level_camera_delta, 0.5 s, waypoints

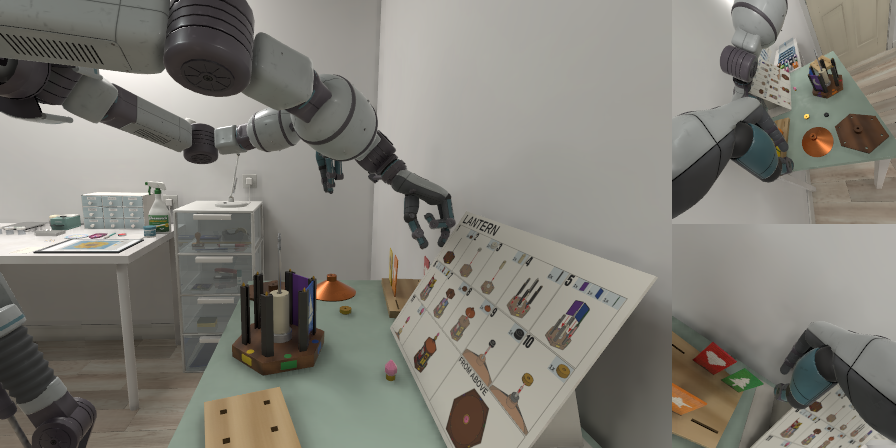R 227 184 817, 11 94 -33, 99 -12 -3, 9, tips 21 37 153, 24 78 155, 9 55 93. L -20 89 1110, 2 100 -1, -39 2 92, 3, tips 22 -41 153, 24 -75 155, 8 -54 93. Base. Camera 371, 0 18 98, 100 -2 0

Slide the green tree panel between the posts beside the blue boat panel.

R514540522496515498499t500500500i500500500m500500500 L500496516501496503501t500500500i500500500m500501499 B500500500
